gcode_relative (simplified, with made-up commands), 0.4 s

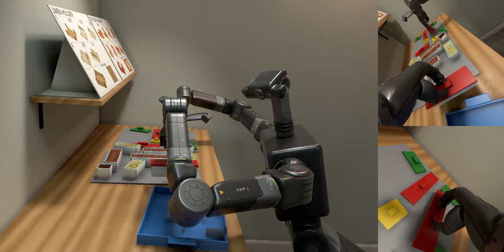R 548 -495 913, 0 0 -100, 34 -94 0, 43, tips 15 17 124, 24 74 125, 6 74 125, -10 43 56, -22 42 51. L 461 61 966, 0 -1 -100, -21 98 -1, 11, tips 15 -33 124, 24 -59 125, 6 -59 125, -10 -43 56, -22 -42 50. Base. Camera 306 1130 1365, 10 -96 -25, -99 -12 7

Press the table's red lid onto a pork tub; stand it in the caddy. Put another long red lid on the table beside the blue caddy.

T1 G91 G1 X0.0 Y0.0 Z0.0 A0.0 B0.0 C0.0 S27.7
T2 G91 G1 X-23.7 Y66.5 Z-11.3 A0.1 B-0.3 C-6.3 S0.0
